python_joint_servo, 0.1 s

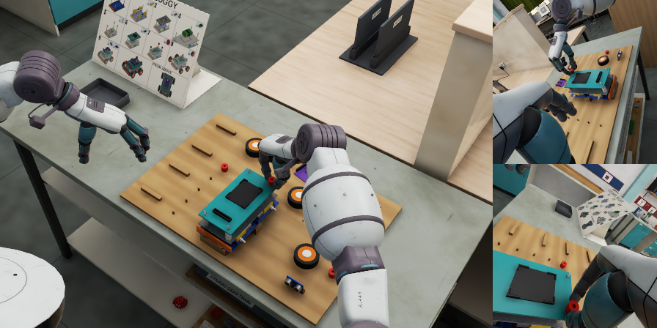R joints 134 35 -82 82 108 -63 -25, 875 -33 891, 1 6 -100, 35 94 6, 5, tips 19 40 153, 24 74 155, 9 56 87. L joints 148 73 -82 121 104 -72 7, 637 259 985, 0 0 -100, -71 70 0, 113, tips 21 9 153, 34 -124 155, 9 -125 155. Torso joints 196. Base. Camera 111 -545 1905, 54 42 -72, 61 -79 0
right.servo_j([2.333, 0.614, -1.435, 1.436, 1.887, -1.093, -0.434])
right.gripper.move(0.005)
right.move_thumb(0.019, 0.040, 0.153)
right.move_index(0.024, 0.074, 0.155)
right.move_middle(0.009, 0.056, 0.087)
left.servo_j([2.588, 1.275, -1.432, 2.116, 1.810, -1.252, 0.117])
left.gripper.move(0.113)
left.move_thumb(0.021, 0.009, 0.153)
left.move_index(0.034, -0.124, 0.155)
left.move_middle(0.009, -0.125, 0.155)
torso.move(0.196)
base.move(0.000, 0.000, 0.000)

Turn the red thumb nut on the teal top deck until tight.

right.servo_j([2.334, 0.615, -1.435, 1.439, 1.887, -1.093, -0.431])
right.gripper.move(0.006)
right.move_thumb(0.023, 0.036, 0.153)
right.move_index(0.024, 0.077, 0.155)
left.servo_j([2.589, 1.276, -1.432, 2.117, 1.810, -1.252, 0.117])
